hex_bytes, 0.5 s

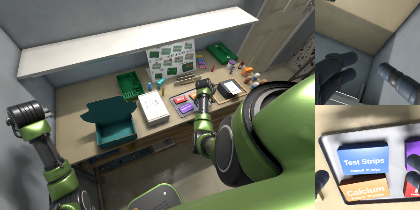R 321 831 625, -2 98 18, -92 5 -38, 96, tips 0 -57 145, 12 56 147, -12 56 147. L -520 587 340, -21 76 61, -80 22 -56, 25, tips 0 21 145, 12 -20 147, -12 -21 147. Base. Head -28 55. Camera 1710, 0 82 57, 100 0 0

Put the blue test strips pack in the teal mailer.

7897A89CD7AD86F7EB3C4800800800800800800800800800800800800800800800CD2800800800800800800800800800800800800800800
